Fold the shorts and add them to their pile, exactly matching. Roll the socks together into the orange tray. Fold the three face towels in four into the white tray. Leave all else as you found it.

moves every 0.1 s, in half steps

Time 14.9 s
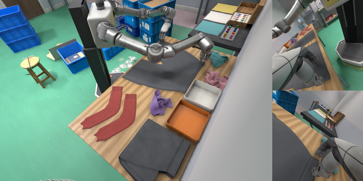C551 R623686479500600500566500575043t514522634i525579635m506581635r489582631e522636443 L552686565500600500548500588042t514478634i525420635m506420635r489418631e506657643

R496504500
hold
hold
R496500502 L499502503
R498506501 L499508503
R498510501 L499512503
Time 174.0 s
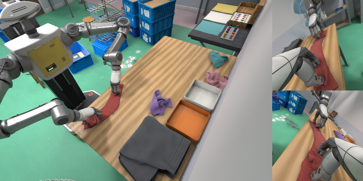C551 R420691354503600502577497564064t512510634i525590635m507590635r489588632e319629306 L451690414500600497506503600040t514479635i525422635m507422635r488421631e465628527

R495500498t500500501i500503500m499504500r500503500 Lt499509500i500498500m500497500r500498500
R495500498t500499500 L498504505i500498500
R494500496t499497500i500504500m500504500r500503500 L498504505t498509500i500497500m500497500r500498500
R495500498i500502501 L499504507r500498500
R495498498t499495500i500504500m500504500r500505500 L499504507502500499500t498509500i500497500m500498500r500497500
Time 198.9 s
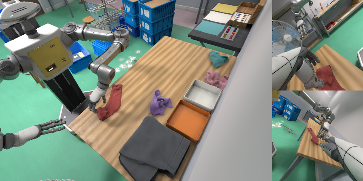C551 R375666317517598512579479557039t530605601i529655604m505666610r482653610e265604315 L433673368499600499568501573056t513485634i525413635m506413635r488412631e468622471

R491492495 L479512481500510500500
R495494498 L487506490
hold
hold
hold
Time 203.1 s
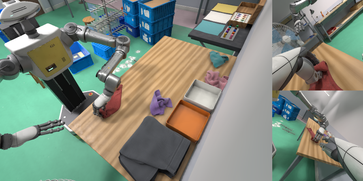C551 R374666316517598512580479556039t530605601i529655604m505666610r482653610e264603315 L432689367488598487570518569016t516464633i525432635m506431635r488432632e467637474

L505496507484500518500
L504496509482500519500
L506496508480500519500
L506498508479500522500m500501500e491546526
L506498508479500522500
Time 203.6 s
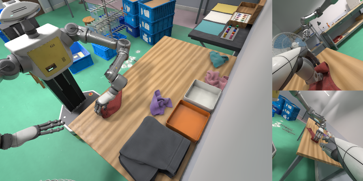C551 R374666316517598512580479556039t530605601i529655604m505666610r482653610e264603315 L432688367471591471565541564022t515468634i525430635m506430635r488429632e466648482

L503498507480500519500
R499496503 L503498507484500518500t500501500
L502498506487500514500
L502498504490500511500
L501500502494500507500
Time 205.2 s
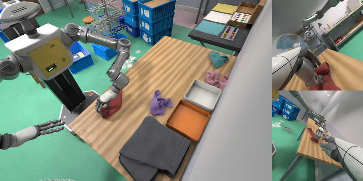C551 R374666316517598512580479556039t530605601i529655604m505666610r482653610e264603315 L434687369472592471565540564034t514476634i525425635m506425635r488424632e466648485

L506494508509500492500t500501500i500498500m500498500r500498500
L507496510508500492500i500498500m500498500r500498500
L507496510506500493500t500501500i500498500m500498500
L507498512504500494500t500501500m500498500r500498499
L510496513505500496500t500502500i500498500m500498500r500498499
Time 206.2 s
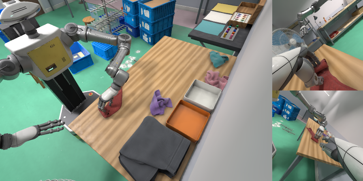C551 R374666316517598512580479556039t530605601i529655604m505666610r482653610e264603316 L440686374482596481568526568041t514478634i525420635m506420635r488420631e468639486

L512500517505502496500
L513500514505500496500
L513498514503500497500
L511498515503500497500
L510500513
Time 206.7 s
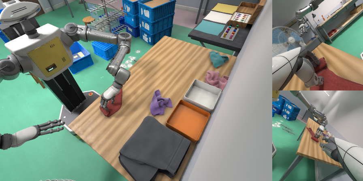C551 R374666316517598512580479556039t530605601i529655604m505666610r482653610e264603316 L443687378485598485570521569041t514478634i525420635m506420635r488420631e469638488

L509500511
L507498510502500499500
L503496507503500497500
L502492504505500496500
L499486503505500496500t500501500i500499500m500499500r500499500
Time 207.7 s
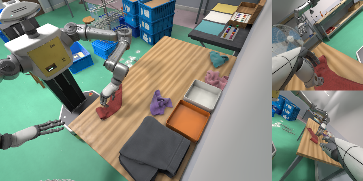C551 R374665316517598512580479556039t530605601i529655604m505666610r482653610e264603316 L445679379492599492571512570044t514479634i525419635m506419635r488419631e470629486

L498476501503500497500
L499486503501500497500
L499494503
hold
hold
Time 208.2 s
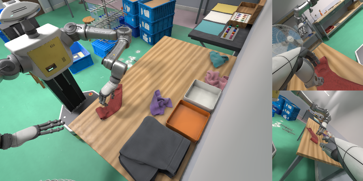C551 R374666316517598512580479556039t530605601i529655604m505666610r482653610e264603315 L445676379494600493571509570045t514480634i525418635m506418635r488418631e470626486

L494498496503500497500
L487498490507500495500
L480498485508498492500
L478498479509498490500i500501500
L473498477510498489500
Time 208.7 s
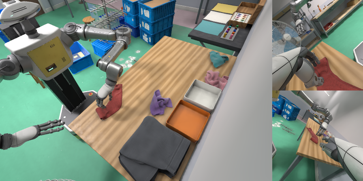C551 R374666316517598512580479556039t530605601i529655604m505666610r482653610e264603316 L442676376499600499571502571045t514480634i525419635m506418635r488418631e470624479

L472498475512498488500
L471500473513498486500
L470500471513498486500t500499500r500501500
L470500471512498486500m500501500
L472498475512498486500
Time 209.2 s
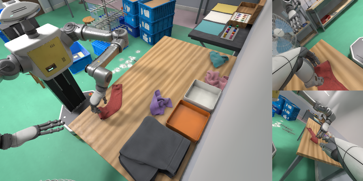C551 R374666316517598512580479556039t530605601i529655604m505666610r482653610e264603315 L434676368511599512568483571044t514479634i525419635m506419635r488419631e466619465

L475498478512500486500e479474446
L479500481510500489500
L482500484509498490500i500501500
L484502489508500492500
L491506493508500492500
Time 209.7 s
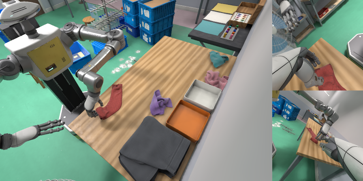C551 R374666316517598512580479556039t530605601i529655604m505666610r482653610e264603316 L430677364520596521566471569043t514479634i525420635m506419635r488419631e461614454

L491514495506500493500
L494524496504500494500
L495530498505500496500
L497530499505500496500
L498528501
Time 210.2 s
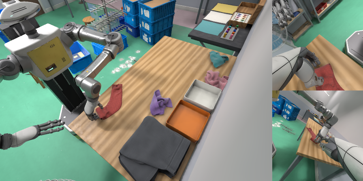C551 R374666316517598512580479556039t530605601i529655604m505666610r482653610e264603316 L429684362524593526564464568043t514479634i525420635m506419635r488419631e459616448

L496524502501500497500
L499520503
L499516503501500497500
L500514504t500499500i500501500m500502500r500501500
L500508504501500497500t500498500m500501500r500503500
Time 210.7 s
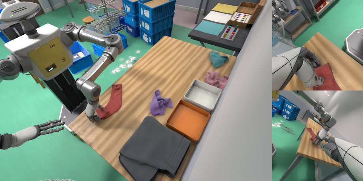C551 R374666316517598512580479556039t530605601i529655604m505666610r482653610e264603316 L429689363526593527564462567042t514479634i525421635m506420635r488419631e458619447

L502502504503500497500t500493499i499504499m500502499r500505500
L502500504t500498500i500502500m500503500r500502500
L502500506503500497500t501496500i500504500m500505500r500503500
L502500506503500497500r500504500
L502500506505500496500t500497500i500504500m500505500
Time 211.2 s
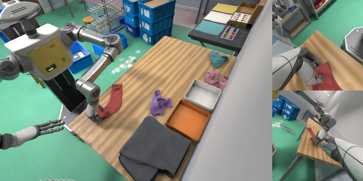C551 R374666316517598512580479556039t530605601i529655604m505666610r482653610e264603316 L430689363529591530562459566031t515473634i525426635m506426635r488426631e457618446

L503500507505500496500t500497500i500504500m500505500r500504500
L503500507505500496500t500497500i500504500m500505500r500504500
L503498507505500496500t501497500i500504500m500504500r500504500
L502498506505500496500t501497500i500504500m500504500r500504500
L502500504506500493500t501496500i500504500m500505500r500504500
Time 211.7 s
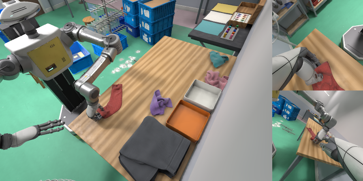C551 R374666316517598512580479556039t530605601i529655604m505666610r482653610e264603315 L431690364532588534561453564020t515469634i525432635m506433635r488432631e456617444

L502500504508500492500i500504500m500505500r500504500
L500500504506500493500t501496500i500504500m500505500r500504500
L500500504506500493500t501496500i500504500m500505500r500504500
Li500505500m500505500r500504500
Lt501496500i500505500m500505500r500504500
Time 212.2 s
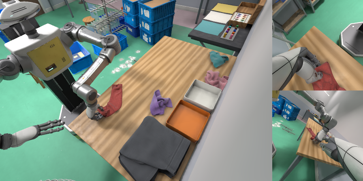C551 R374666316517598512580479556039t530605601i529655604m505666610r482653610e264603316 L431690365537585538558447562010t516465634i525438636m506440636r488438631e454616441

Lt501496500i500505500m500506500r500504500
Lt501495500i500506500m500506499r500504500
Lt501493500i500507500m500507499r500504500
Lt501497499i499508499m500507499r500505500
Lt501493498i499505498m500504498r500505500
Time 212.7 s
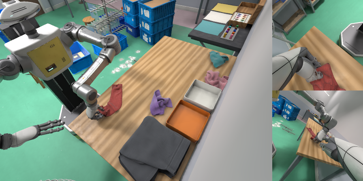C551 R374666316517598512580479556039t530605601i529655604m505666610r482653610e264603316 L431690365537585538558447562006t516467636i526444636m507444637r488445631e454616441

Lt502485496i498508497m499506497r500505500
Lt503477494i498509497m499507496
Lt503473492i498510496m499508496
Lt503474492
Lt503475492
Lt503475492m500509496
L499498503498500501500t503475492
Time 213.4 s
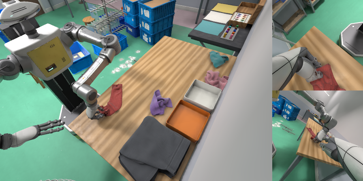C551 R374666316517598512580479556039t530605601i529655604m505666610r482653610e264603316 L431690365537585538558447562004t516465636i527445636m507443637r488448632e454616441

L502496504494500507500t503475492
L503494507490500511500t503475492m499510495e516506521
L507490510485500515500t503475492e524508535
L507488510481500517500t503475492e527510543
L507488512478500520500t503476492
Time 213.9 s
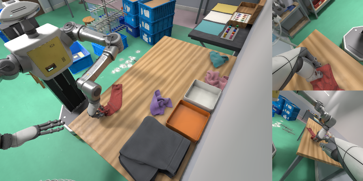C551 R374666316517598512580479556039t530605601i529655604m505666610r482653610e264603315 L432689366528591529563460567004t516465636i527445636m507443637r488448632e459617449

L509488511477500523500t503476492
L509490511475500524500t503476492
L509490511475500524500t503476492
L507490512475500524500t503476492
L510492513477500523500t503476492
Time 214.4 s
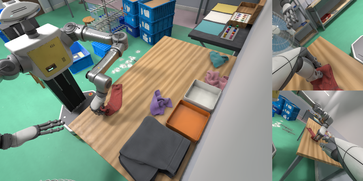C551 R374665316517598512580479556039t530605601i529655604m505666610r482653610e264603316 L433686367508599508568488572004t516464636i527445636m507443637r488448632e466625464

L510494513479500522500t503476492
L509496511478500520500t503476492
L509496511478500520500t503476492
L508496514480500519500t503476492
L511496515480500519500t503476492
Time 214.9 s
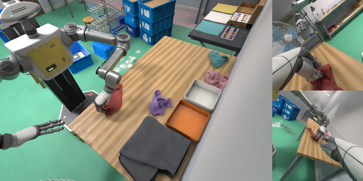C551 R374666316517598512580479556039t530605601i529655604m505666610r482653610e264603316 L435685369490599489568514572003t516464636i527445636m507443638r488448632e468634477

L511498515480500519500t503476492
L510498513480500519500t503476492
L508498514480500519500t503476492e495540528
L510500513482500519500t503476492
L510500513482500519500t503476492
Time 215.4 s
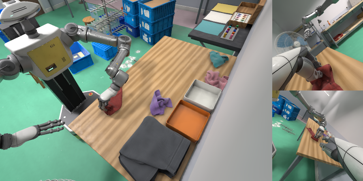C551 R374665316517598512580479556039t530605601i529655604m505666610r482653610e264603316 L437685371474593472564538567003t516464635i527445636m507443638r488448632e467644487

L510502513482500519500t503477492
L510502513483500516500t503477492i495512495
L511504515483500516500t503477492
L511504515483500516500t503477492
L510506513485500515500t503477492
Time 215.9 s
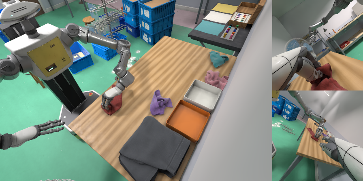C551 R374666316517598512580479556039t530605601i529655604m505666610r482653610e264603315 L439685373463583460557555561003t516463635i525443636m507443638r488448632e463657494

L507506512487502514500t503477492
L507506510488500512500t503477492
L506504508491500508500t503477492
Lt503477492
Lt503477492
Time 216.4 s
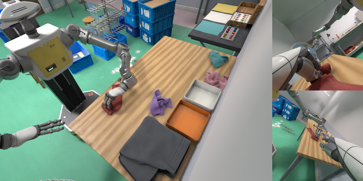C551 R374666316517598512580479556039t530605601i529655604m505666610r482653610e264603315 L441686375454574451551567554003t516463635i525443636m507443638r488448632e460664496

Lt503477492
Lt503477492
Lt503477492
Lt503477492
L499498503498500501500t503477492
Lt503477492
Lt503478493
Lt502484495i498507497m499505496r500497500
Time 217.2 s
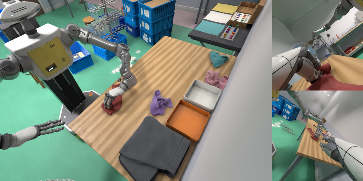C551 R374666316517598512580479556039t530605601i529655604m505666610r482653610e264603315 L441686375454574451551567554003t516463635i525443636m507443638r488448632e460665495

Lt500495498i500497499m499496498r500489500
Lt500502499i500489501m499492498r501492499
Li500489500m499493498r500490500
Lt499504499i499494498m500494498r500494500
Lt500502500i500500498m500498500
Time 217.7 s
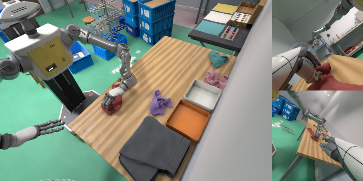C551 R374666316517598512580479556039t530605601i529655604m505666610r482653610e264603315 L441686375454574451551567554016t516465634i525432636m506434635r488435631e460665495

hold
Lt500497500m500499500r500501500
Lt501490498i499504499m500501499r500504500
Lt501485495i499507498m500503498
Lt501488496
Lt500493498i500504499m500502500
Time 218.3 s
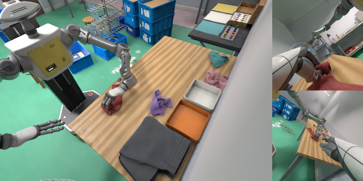C551 R374666316517598512580479556039t530605601i529655604m505666610r482653610e264603315 L441686375454574451551567554006t517458632i525436634m507434634r488437631e460665495

Lt500495499i499503499
L500498504502500499500t500495499
L502498506509500492500t500497499i499502500r500501500e514472498
L506498508517500484500t500498500i500502500
R499498503 L507496510522500480500t499501500i500501500m500501500r500499500
L507496512523500477500t499505500i501499500m500499500r500496500
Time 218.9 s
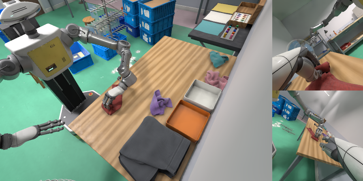C551 R374666316517598512580479556039t530605601i529655604m505666610r482653610e264603316 L442687376461583459557556560008t517459633i524435635m506434635r488438631e463657496

L507496512519500479500t499507501i500497501m500497501r500494500
L507496510518500481500m500498501r500496500
L508498509517500484500t499506500i500496500m500497500r500496500
L506498508515500485500t500503500i500498500m500499500r500498500e512458486
L504500509513500486500t499504500i500496500m500497500r500496500
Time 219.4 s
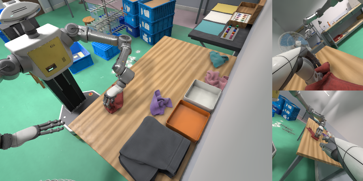C551 R374666316517598512580479556039t530605601i529655604m505666610r482653610e264603316 L444687379475593474564536568020t516468634i525431635m507431635r488431631e467645494

L504498509514500487500t500502500i500498500m500498500r500498500
L505498507514500487500t499504500i500497500m500496500r500496500
L505500507513500486500t500502500i500499500m500498500r500499500
L503500507513500486500t499504500i500497500m500497500r500497500
L503500507514500487500t500502500
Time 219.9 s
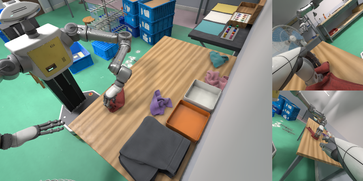C551 R374666316517598512580479556039t530605601i529655604m505666610r482653610e264603315 L446688381487598486567519571027t515471634i525428636m507427635r488427631e469637491

L502500506512500488500t499504500i500496500m500496500r500496500
L502498504510500489500t500502500i500498500m500498500r500498500
L501498506508500492500t499504500i500496500m500497500r500496500
L502496504504500494500t500502500i500498500r500498500
L500494504501500497500t499504500i500496500m500496500r500496500
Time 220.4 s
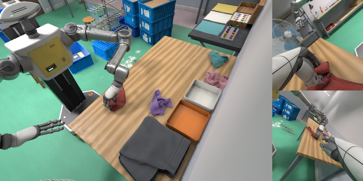C551 R374666316517598512580479556039t530605601i529655604m505666610r482653610e264603315 L447688382495600494568508572035t514475634i525423636m507423635r488422632e470633488

L499488503498500501500t500502500i500499500m500498500r500499500
L499482503495500504500t499504500i500497500m500496500r500497500
L499482503495500504500t500502500i500499500m500499500r500499500
L498484501495500504500t499505500i500496500m500496500r500496500
L497486499497500503500t500502500i500498500m500499500r500498500
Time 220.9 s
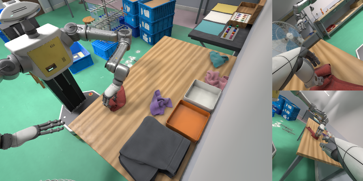C551 R374666316517598512580479556039t530605601i529655604m505666610r482653610e264603316 L447684382493599492568511572044t514480634i525419636m507418635r488418632e470633489

L494488496497500503500t499504500i500495500m500496500r500495500
L491490493497500503500t500501500i500499500m500499500r500499500
L491492495t499504500i500496500m500496500r500496500
L494494496498500501500t499504500i500497500m500496500r500497500
L496496500498500501500i500497500
